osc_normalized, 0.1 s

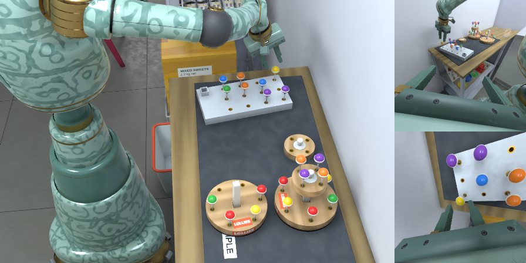R 594 -274 114, 31 -10 -94, -90 30 -33, 36. L 315 134 199, 27 -90 -35, -96 -20 -22, 110. Base. Camera -205 -1184 1095, 33 59 -73, 84 -54 -6

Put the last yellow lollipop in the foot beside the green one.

[0.002, -0.001, -0.006, 0.000, 0.000, 0.000, 0.34, 0.000, 0.000, 0.000, 0.000, 0.000, 0.000, -1.00, 0.000, 0.000, 0.000]
